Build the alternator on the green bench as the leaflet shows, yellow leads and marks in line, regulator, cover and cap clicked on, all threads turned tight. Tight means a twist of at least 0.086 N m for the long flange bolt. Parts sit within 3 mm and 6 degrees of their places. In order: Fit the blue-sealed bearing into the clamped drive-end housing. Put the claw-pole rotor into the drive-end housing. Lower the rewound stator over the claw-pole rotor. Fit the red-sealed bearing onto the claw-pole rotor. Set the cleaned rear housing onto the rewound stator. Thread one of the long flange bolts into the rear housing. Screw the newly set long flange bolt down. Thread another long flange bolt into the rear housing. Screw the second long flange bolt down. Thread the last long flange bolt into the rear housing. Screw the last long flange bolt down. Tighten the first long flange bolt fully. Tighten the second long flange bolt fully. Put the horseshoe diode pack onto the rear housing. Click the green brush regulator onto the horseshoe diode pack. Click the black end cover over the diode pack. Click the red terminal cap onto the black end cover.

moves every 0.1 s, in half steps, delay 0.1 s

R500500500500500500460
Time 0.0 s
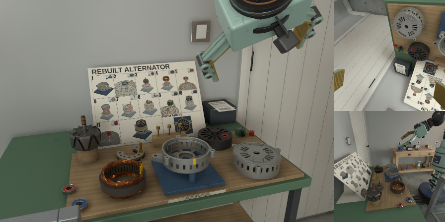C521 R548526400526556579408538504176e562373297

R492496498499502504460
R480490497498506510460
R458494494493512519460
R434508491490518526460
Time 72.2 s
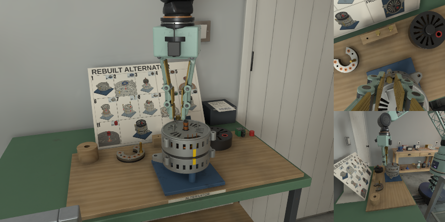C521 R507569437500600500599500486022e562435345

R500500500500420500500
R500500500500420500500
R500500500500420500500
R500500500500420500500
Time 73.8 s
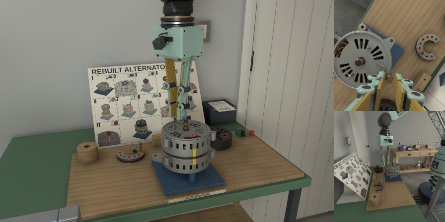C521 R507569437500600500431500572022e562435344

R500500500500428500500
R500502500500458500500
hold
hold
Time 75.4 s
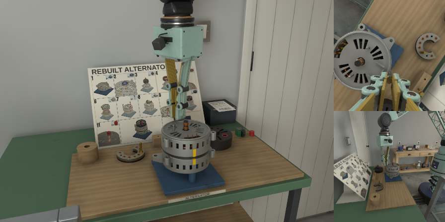C521 R507570437500600501443500582010e562435344

R500500500500580500500
R500500500500580500500
R500498498500580500500
R500498498500580500500
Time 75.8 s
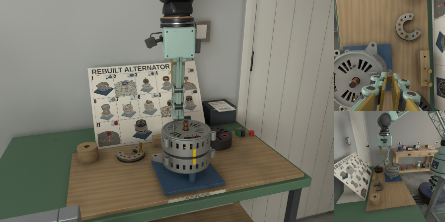C521 R507570437500600500502500600010e561435345

R500498498500580500500
R500500498500580500500
R500500498500580500500
R500498498500580500500
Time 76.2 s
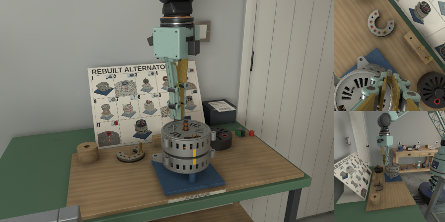C521 R507570437500600500560499580010e561435345

R500498498500578500500
R500498498500580502500
R500500498500580502500
R500500498500580500500
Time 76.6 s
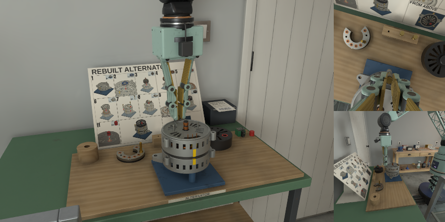C521 R507570437500600500595500531010e562435345

R500500498500580500500
R500498498500580500500
R500500498498580500500
R500500498498578500500
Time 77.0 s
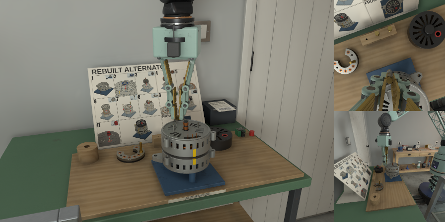C521 R507570437500600501595500469010e562435344

R500500498500578502500
R500500498501580502500
R500498498500580500500
R499498498498580500500
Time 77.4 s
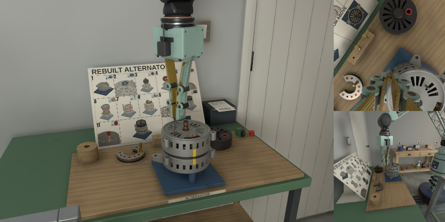C521 R507570437500600501560501420010e562435344

R499498498498580500500
R500500498500580500500
R500500500500580500500
R500498500500580500500
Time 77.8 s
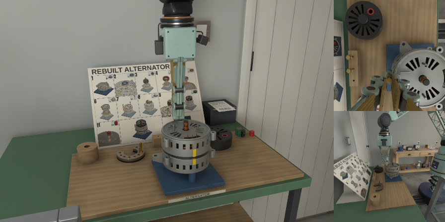C521 R507570437500600500502500400010e561436345

R500498500500580500500
R498500500500580500500
R498500500502576500500
R500500500502552500500
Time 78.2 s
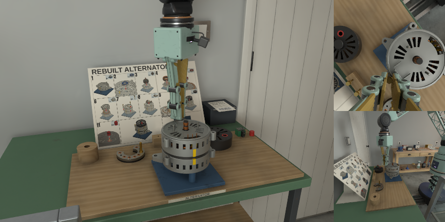C521 R507570437500600500444500417010e561436345

hold
R500498500
hold
hold
hold
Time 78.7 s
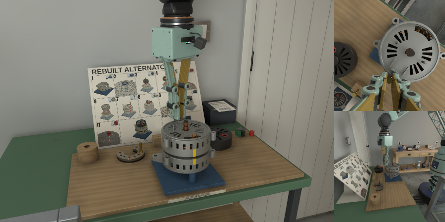C521 R507570437500600501427501432010e561435344

hold
hold
hold
R500496500500500500511
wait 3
R500502500498488500500
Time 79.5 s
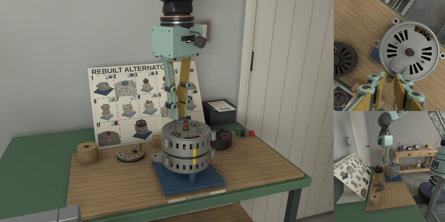C521 R507569437500600501426501432022e562435344

R500502500498456500500
R500502500500430500500
R500500500500420500500
R500498500500420500500
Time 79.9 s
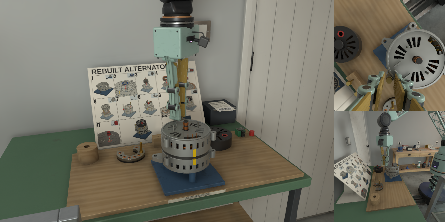C521 R507569437500600500457500410022e561435345

R500500500500420500500
R500500500500420500500
R500500500500420500500
R500500500500420500500
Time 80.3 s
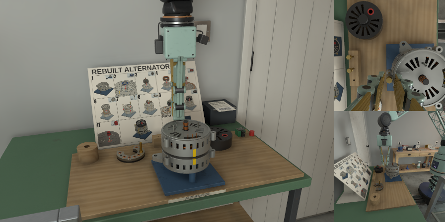C521 R507569437500600501517501402022e562435344

R500498500500420500500
R500500500498420500500
R500500498498420500500
R500502500500420500500
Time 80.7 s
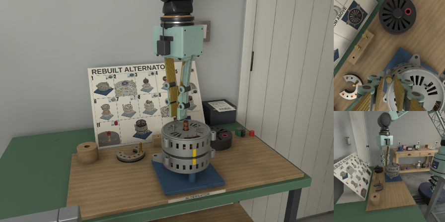C521 R507569437500600500572500430022e562435344

R500500500500420500500
R500500500500422500500
R500500500500422500500
R500498500500420500500
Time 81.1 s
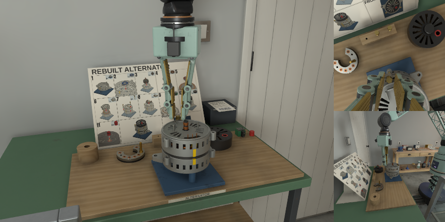C521 R507569437500600500599500484022e562435344

R498500500500420500500
R500500500500420500500
R500500500500420500500
R500500500500420500500
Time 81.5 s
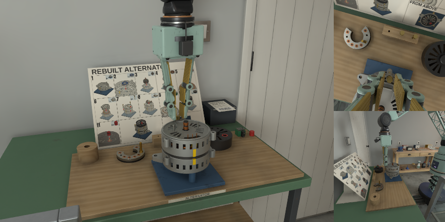C521 R507569437500600500589500545022e562435344

R500500500500420500500
R500500500500420500500
R500500500500420500500
R500500500500420500500
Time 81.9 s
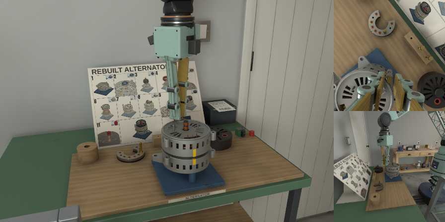C521 R507569437500600500546500589022e562435344

R500500500500422500500
R500500500500422500500
R500500500500420500500
R500500500500420500500
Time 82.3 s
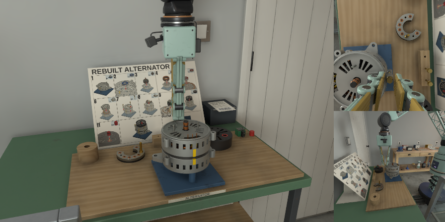C521 R507569437500600500487500599022e562435345

R500500500500420500500
R500500500500420500500
R500500500502420500500
R500500500502420500500
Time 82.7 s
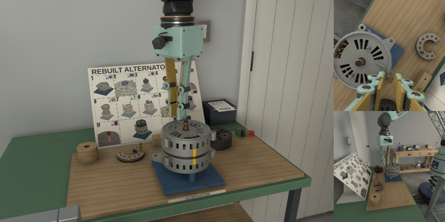C521 R507569437500600500432500573022e562435345

R500500500500420500500
R500500500500440500500
R500500500500472500500
hold
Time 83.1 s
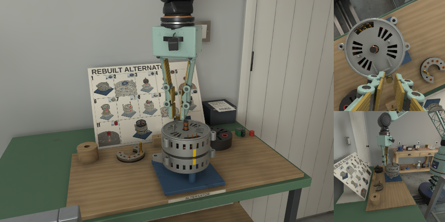C521 R507569437500600500405500530022e562435344

hold
hold
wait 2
R500502500
hold
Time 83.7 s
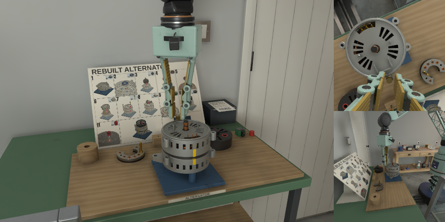C521 R507569437500600500405500530022e562435344

R500502500
hold
hold
R500500500500500500478
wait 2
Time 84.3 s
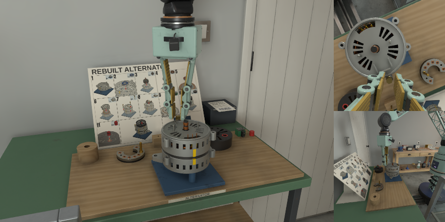C521 R507569437500600500405500530022e562435344

hold
hold
hold
R500500500500518500500
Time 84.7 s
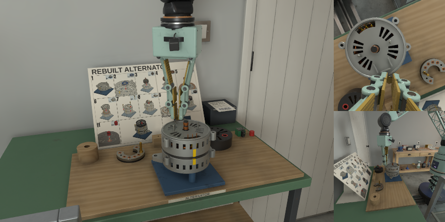C521 R507569437500600500405500530010e562435344

R500500500500552500500
R500500500500574500500
R500500500500580500500
R500500500500580500500
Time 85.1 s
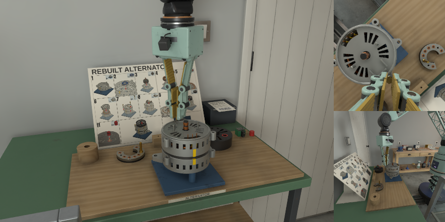C521 R507569437500600500425500566010e562435344

R500500500500580500500
R500500500500580500500
R500500500500578500500
R500500498500580500500
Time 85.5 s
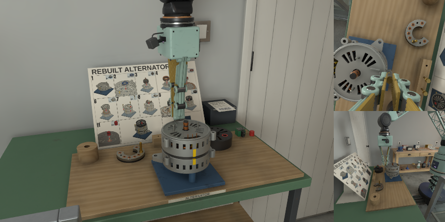C521 R507569437500600500477500597010e561435344

R500500498500580500500
R502500499500580500500
R502500499500580500500
R500500498500578500500
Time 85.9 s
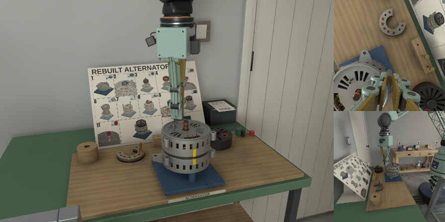C521 R507569437500600501538499592010e561435344

R500500498500580500500
R500500498500580500500
R500500498500580500500
R500500498500580502500
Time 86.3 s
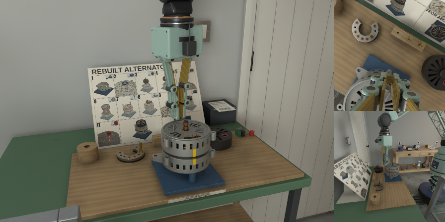C521 R507569437500600501585499553010e561435344

R500500498500580502500
R500500498500578500500
R500500498498580500500
R500500498498580500500
